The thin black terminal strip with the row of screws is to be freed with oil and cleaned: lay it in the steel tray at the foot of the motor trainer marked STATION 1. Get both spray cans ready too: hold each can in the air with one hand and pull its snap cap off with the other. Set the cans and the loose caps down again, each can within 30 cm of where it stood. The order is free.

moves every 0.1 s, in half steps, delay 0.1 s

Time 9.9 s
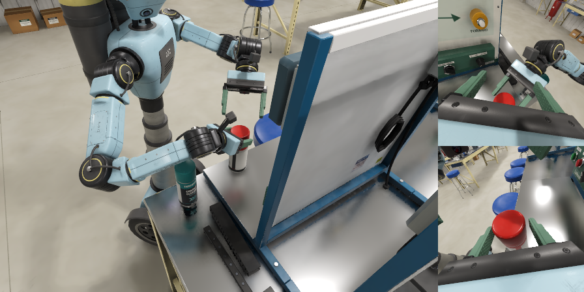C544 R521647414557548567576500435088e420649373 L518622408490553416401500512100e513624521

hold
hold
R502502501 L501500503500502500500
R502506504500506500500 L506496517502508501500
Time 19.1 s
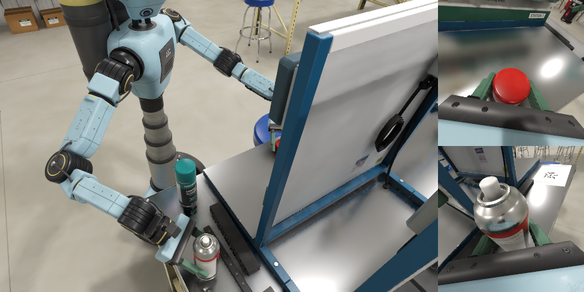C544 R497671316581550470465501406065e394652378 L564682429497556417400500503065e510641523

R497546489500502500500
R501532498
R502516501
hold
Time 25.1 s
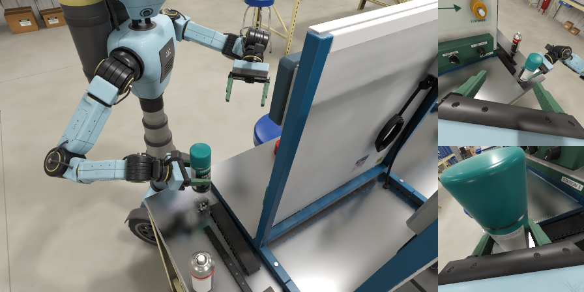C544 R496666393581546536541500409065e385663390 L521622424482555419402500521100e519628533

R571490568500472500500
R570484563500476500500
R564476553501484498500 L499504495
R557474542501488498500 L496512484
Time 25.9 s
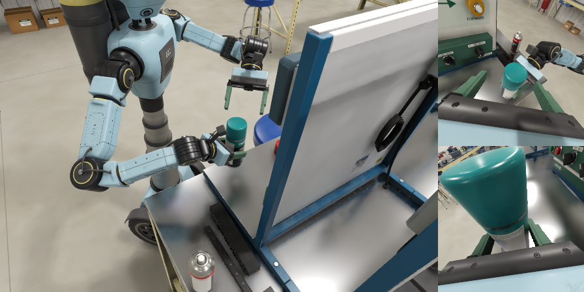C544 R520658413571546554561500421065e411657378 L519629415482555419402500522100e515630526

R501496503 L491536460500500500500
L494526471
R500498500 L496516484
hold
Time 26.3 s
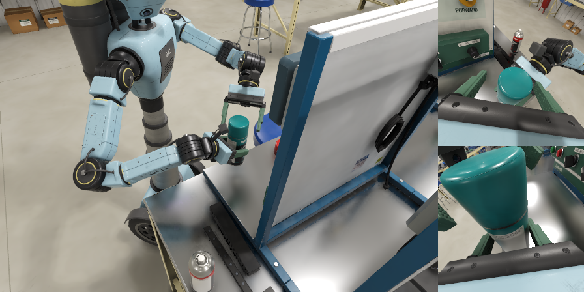C544 R521658413570545555561500421065e411657378 L517636407482556419402500522100e512631521

hold
hold
L500500500
L500500500500500500460
L495500497500500500460
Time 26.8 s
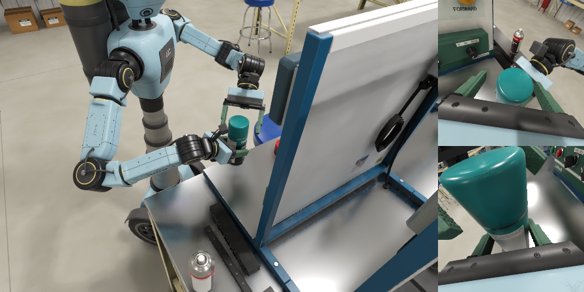C544 R521658413570545555561500421065e411657378 L517636407482555419402500522100e512632521

L490500497500500500460
L490500497500500500460
L501500498500500500460
L501500498500500500490
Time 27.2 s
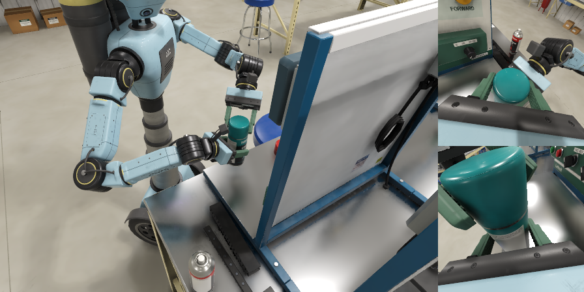C544 R521658413570545555561500421065e411657378 L516636407482556419402500522064e511632520

L501500498500500500490
L501500498500500500490
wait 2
L500498500
L500484500
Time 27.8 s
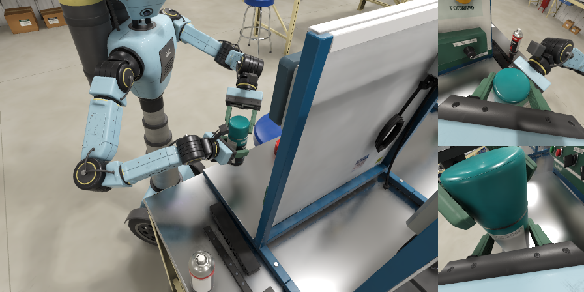C544 R521658413570545555561501421065e411657378 L516636406482556419402500522064e511631520

L501468498
L501452498
L498452499
L499458502
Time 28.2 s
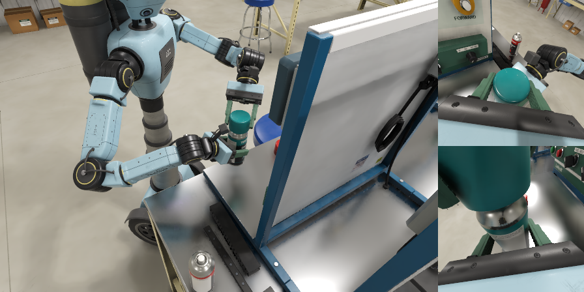C544 R521658413570545555562500421065e411657378 L516628406482556419402500522064e512626519

L500470500
L500482500
hold
hold
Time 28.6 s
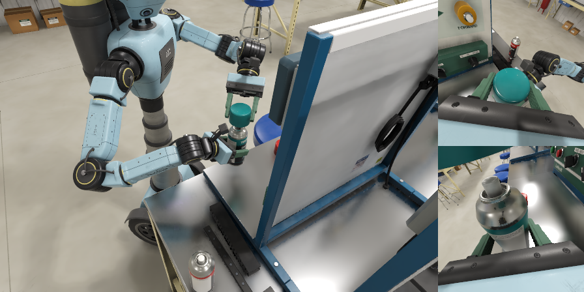C544 R521658413570545555562500421065e411657378 L516624406482556419402500522064e512623518

hold
R488502484500502500500 L507488504500494500500
R474508465500506500500 L516480509500488500500
R457512443500510500500 L528510516500480500500e510518522
R444516429500512500500 L539556525500476500500
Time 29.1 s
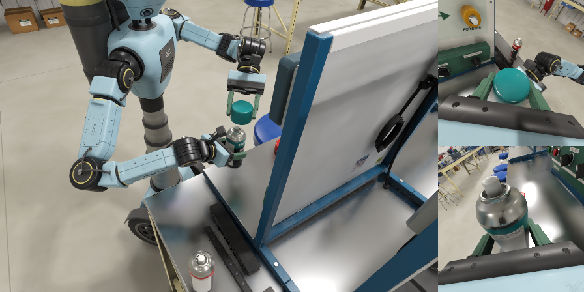C544 R517659408572545553559500419065e404656378 L518621408487556418401500516064e513624521

R433520423500514500500 L544586528498476499500
R425522425500518500500 L541596528500478500500
R416522434499522502500 L537602528500480500500
R410522444499526502500 L535602527500482500500
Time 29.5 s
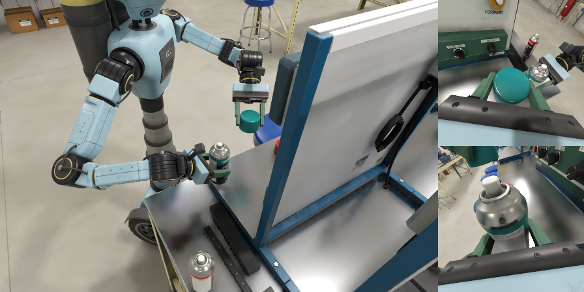C544 R502664392578545544549500413065e387660386 L527640413501555417400500498064e515637530

R403520463500530500500 L537602528501482498500
R400522482500534500500 L535602527501482498500
R401526496500534500500 L533602526500482500500
R411530502500532500500 L530598524500484500500
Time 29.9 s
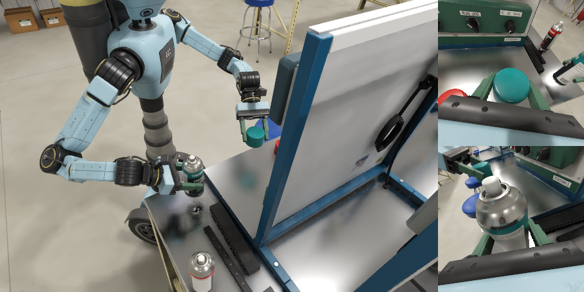C544 R481669385586546524527499404065e367666407 L535662419513555418401500485064e513649537

R440542505500522500500 L521586516502490501500
R468550503503510499500 L511572509502494501500
R490544501503504499500 L505554503
R497528501500502500500 L502536501
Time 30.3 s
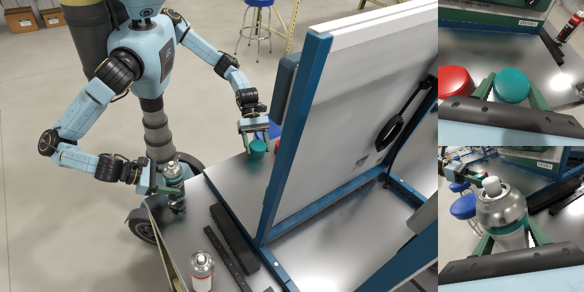C544 R470677385588545513515500401065e361668420 L539678422518556419402500478064e510655539

L500516500
R499502502
hold
hold
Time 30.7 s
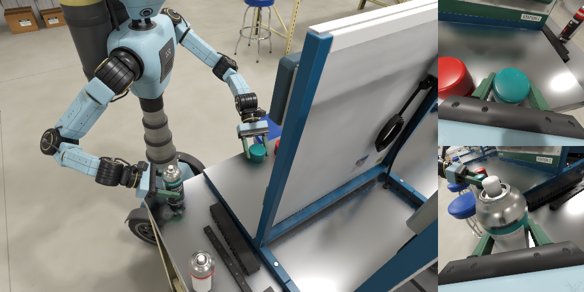C544 R469680385588545512514500401065e361669422 L539682422518555419402500478064e509657539

R500504500500500500525 L502510501502500501522
hold
hold
L498496499
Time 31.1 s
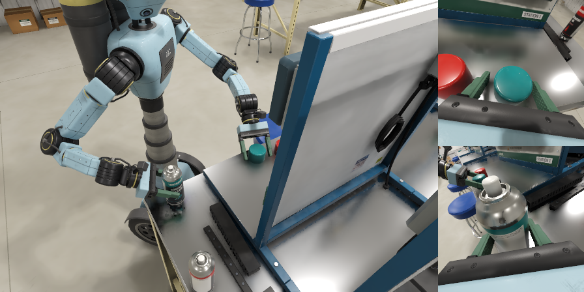C544 R469680385588545512514500401065e361669422 L539683422518556419402500478086e509657539

hold
hold
hold
hold
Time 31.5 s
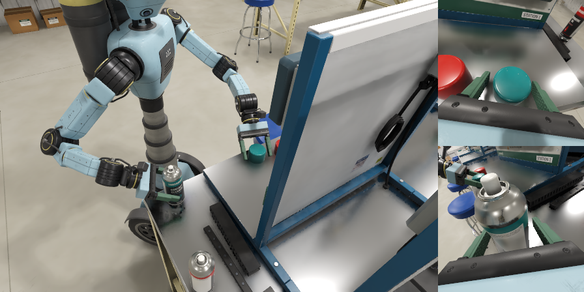C544 R469681385588545512514500401090e361669422 L539683422518556419402500478086e509657539

R496488500
R486470497
R473446494
R462422494
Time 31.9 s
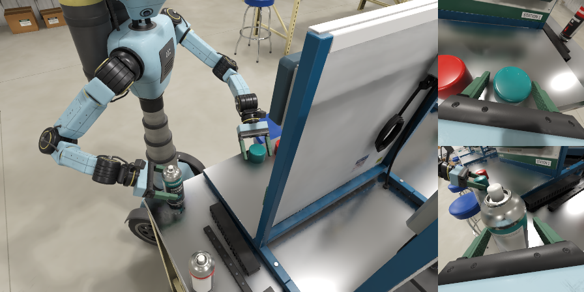C544 R467676385588545512513500401090e360668422 L539683422518556419402500478086e509657539

R458408485501504503500e482472487
R459408467501512505500e499488481
R470422448505522507500e505488471
R484446436506530510500e506480457
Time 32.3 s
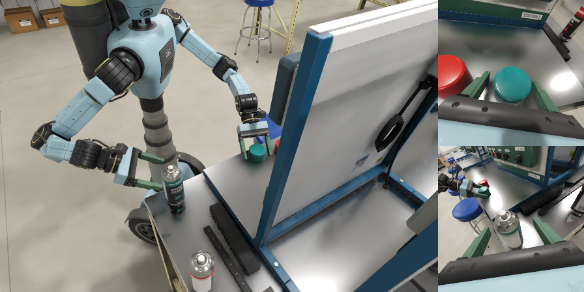C544 R458655378587548505505502400090e357662418 L539683422518556419402500478086e509657539

R499468428505534512500e519490451
R512480431505536512500e525492448
R525488436506536513500 L499492506
R537498443506538513500 L495478520
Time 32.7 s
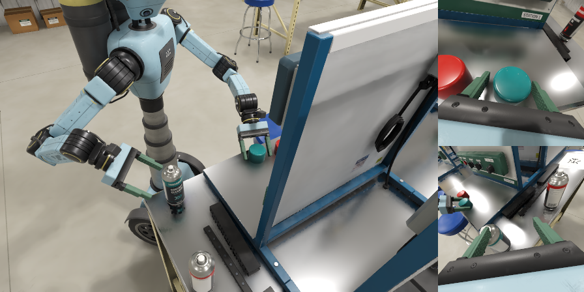C544 R460650364581556485479506402090e361658406 L539682422518556419402500478086e509657539

R548506449506538513500 L491462543
R555510456505536512500 L483452566
R562514460505536512500 L472456585
R566518462506538513500 L465472597
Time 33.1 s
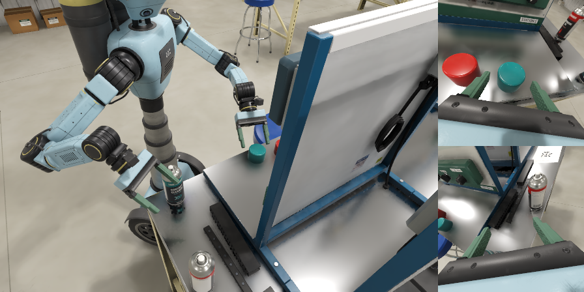C544 R471652353569565468452507412090e370651391 L535673436518556419402500478086e512658553

R569522464505538515500 L458484598500500500500
R574524466505536515500e580424421 L452488588
R578526468506536513500e587406425 L452486567
R577528470506536513500 L457482542
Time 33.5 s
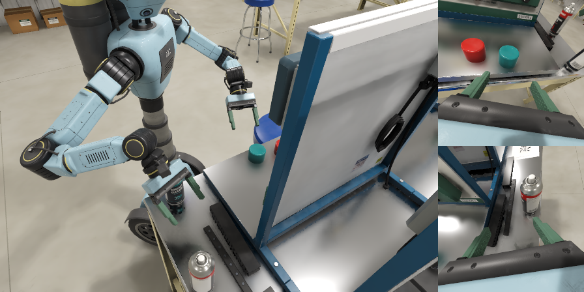C544 R485656347554572455432505426090e382640378 L527670453519556419403500478086e511660568

R571526472505532512500 L469484522
R563524474503528511500 L483490509
R549520482504524509500 L493496505
R534514489503516506500
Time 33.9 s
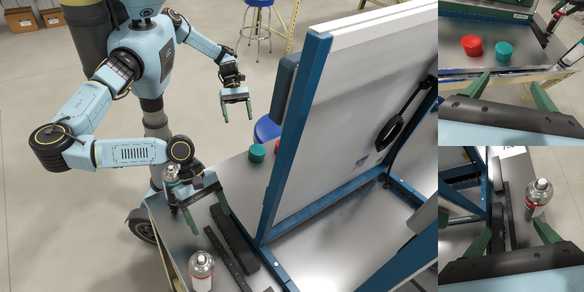C544 R500661341536577447417501444090e403616367 L521667457518556419402500478086e510661573

R520508493502510504500
R506504497502504501500
hold
R499500502
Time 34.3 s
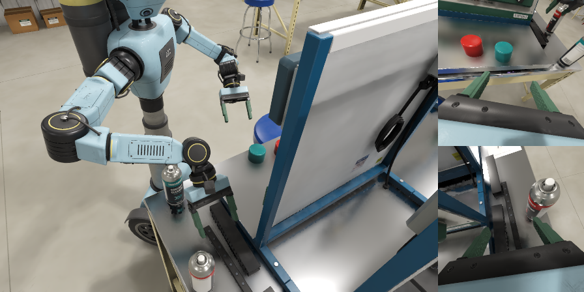C544 R504662340531578446414500449090e413607366 L521667457518556419402500478086e510660573

hold
R501510498500500500460
R504526493500500500460
R506540490500498500460
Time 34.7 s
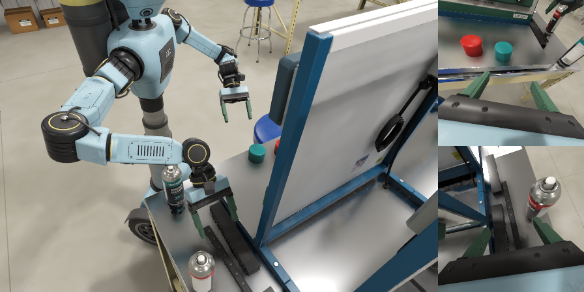C544 R505665339531578446414500449076e414607366 L521667457518556419402500478086e510660573

R509550489500498500460
R509554489500498500469
R509554489e533486503
R506550490e535482504
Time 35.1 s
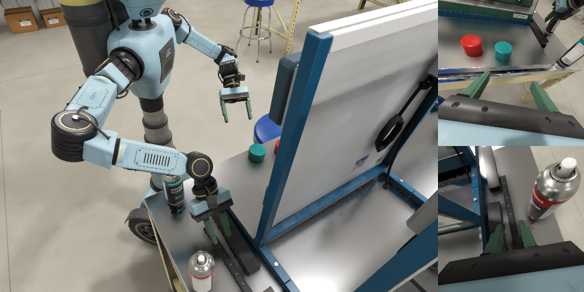C544 R507676337532579447414500448030e420605366 L521667457518556419402500478086e510661573

R505542491e532484504
R503540495e534484505
R500536496e528492504
R500532496e521500503
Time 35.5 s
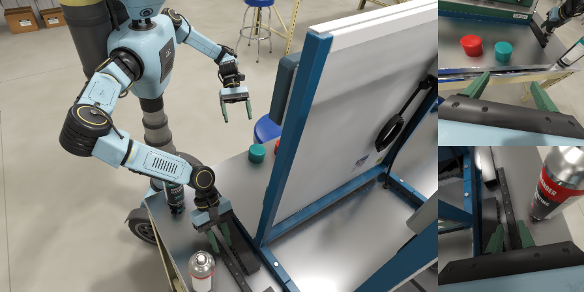C544 R508685335532578447415500448030e427602367 L521667457518556419402500478086e510660573

R500530496e521502503
R501528498e523498504
R501526498e525496505
R500518500e519498504
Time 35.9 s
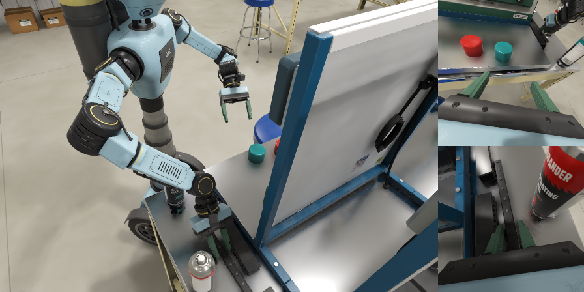C544 R508691335532578447415500448030e432602368 L521667457518556419402500478086e510660573

R500508500
hold
hold
R500500500500500500470
hold
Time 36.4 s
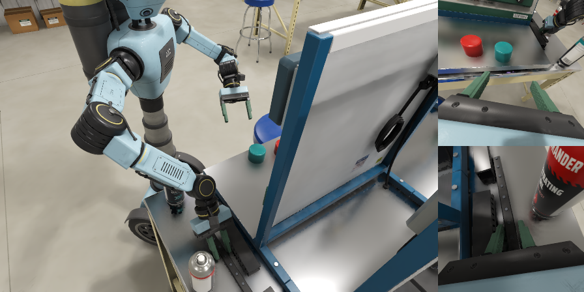C544 R508692335532578447415500448030e433602368 L521667457518556419402500478086e510660573

hold
hold
R500498500
R500484500
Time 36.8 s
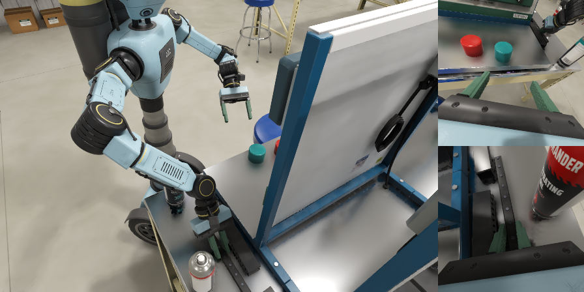C544 R508692335532578447415500448021e433602368 L521667457518556419402500478086e510660573

R500466500
R498448503
R494436510
R490428517
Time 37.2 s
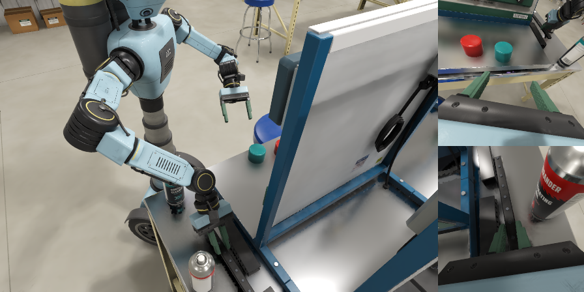C544 R507682336532578447415500448021e427598368 L521667457518556419402500478086e510660573

R488428521
R488438521
R489450519
R494464515
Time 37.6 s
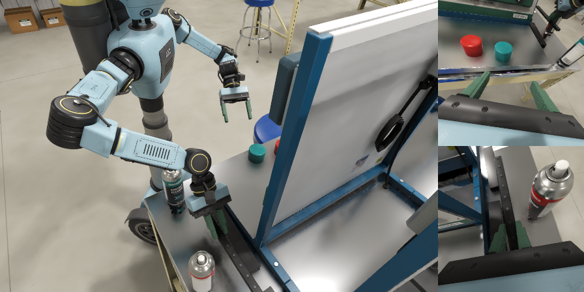C544 R505669340532578447415500448021e419597368 L521667457518556419402500478086e510660573

R494478510
R497488505
hold
hold
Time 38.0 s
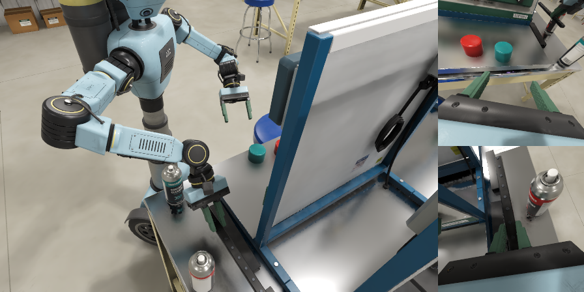C544 R504665341532578447415500448021e416597368 L521667457518556419402500478086e510660573

hold
R489486507500496500500
R477472517500492500500
R474468522501490498500e439582493
R480470523498488499500e447640495
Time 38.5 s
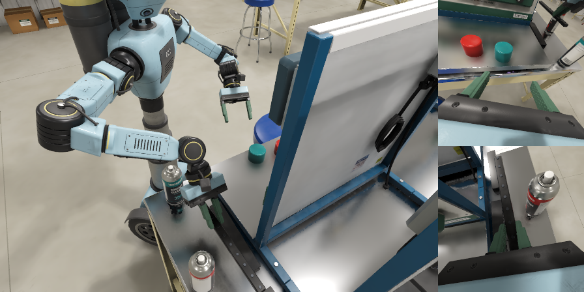C544 R500661344534579448417500445021e407606367 L521667457518556419402500478086e510661573

R483472522498488499500e469650505
R477472519500490500500e483612513
R472464525500488500500
R459446539498482499500
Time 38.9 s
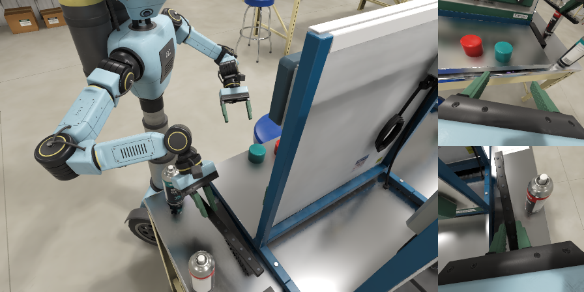C544 R497656348538579451421500439021e402628368 L521667457518556419402500478086e510661573

R450436552499476502500
R447430560499470502500
R456432565500466500500
R466438568500466500500
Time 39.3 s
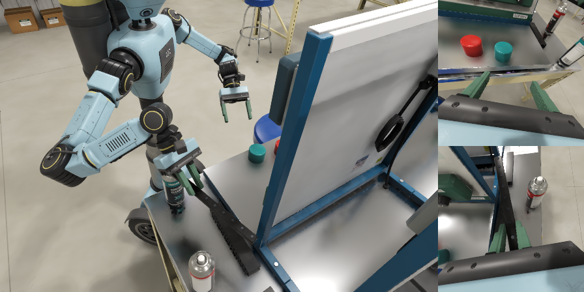C544 R485641360548578460436500424021e398641372 L521667457518556419402500478086e510661573

R481448570500464500500
R499462571502462501500
R518476570502462501500
R539494568500464500500
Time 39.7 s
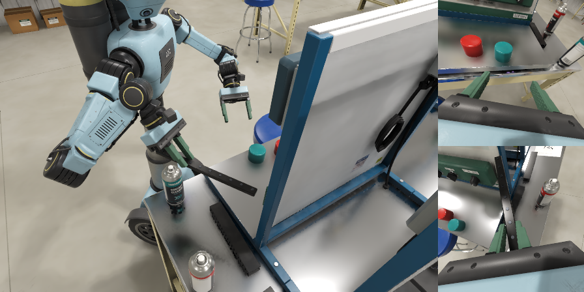C544 R482632373556578472455500411021e399640372 L521667457518556419402500478086e510661573

R556512564500464500500
R569526560501462498500
R578538556503464499500
R581550551503466499500
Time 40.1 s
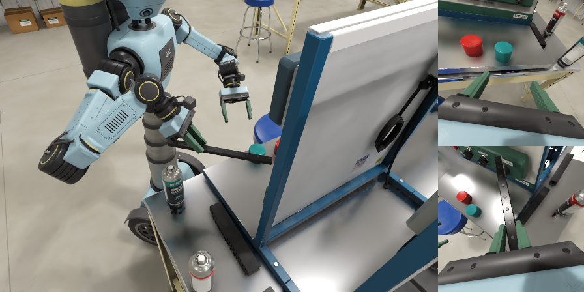C544 R493634387561579488481499402021e402631369 L521667457518556419402500478086e510661573

R580558541501470498500
R578564533501474498500e543352501
R576568525501476498500
R577574523501478498500
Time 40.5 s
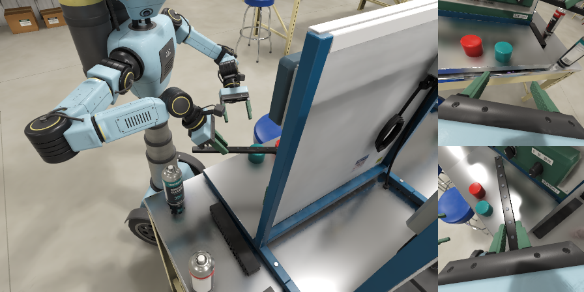C544 R512647397562579503506500400021e412598367 L521667457518556419402500478086e510660573

R577574519501480498500
R576576516500480500500
R574576515501480498500e611482527
R572576516501482498500e605504526
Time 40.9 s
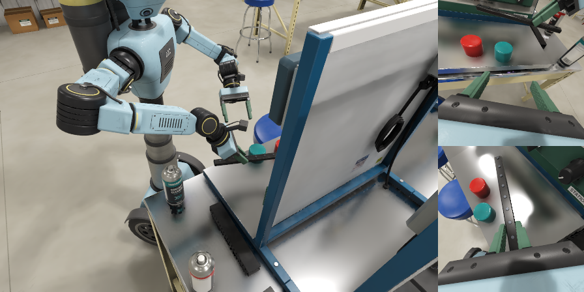C544 R529663401560579513522500402021e435588372 L521667457518556419402500478086e510661573

R562572512501484498500
R542568508501490498500
R524562502500494500500
R511546501
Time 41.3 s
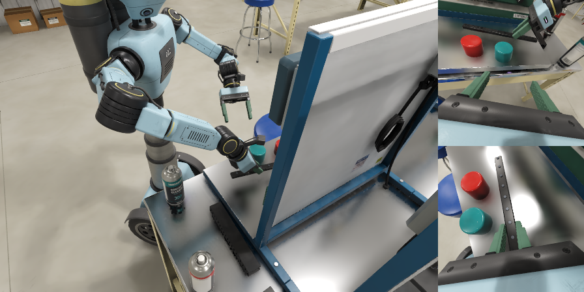C544 R539677404559579519531500405021e448592375 L521667457518556419402500478086e510660573

R503528499
R498512499
hold
hold
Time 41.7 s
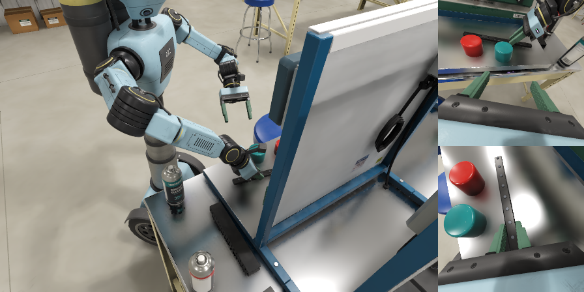C544 R541683404559578520532500405021e452595376 L521667457518556419402500478086e510660573

R500504500500500500534
hold
hold
hold
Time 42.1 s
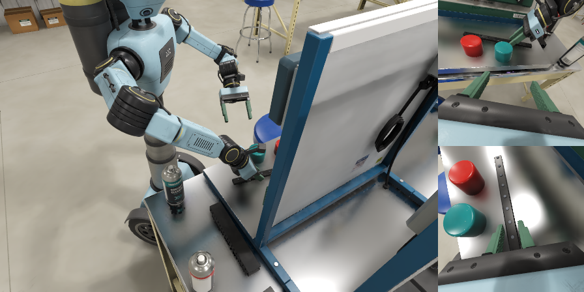C544 R541684404559578520532500405036e452595376 L521667457518556419402500478086e510660573

hold
hold
hold
R490492497
R476480493
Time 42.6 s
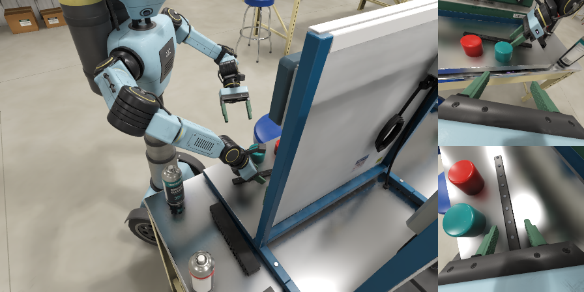C544 R541684404559578520532500405055e452595376 L521667457518556419402500478086e510660573

R458464485
R443452479
R435444472
R435442465
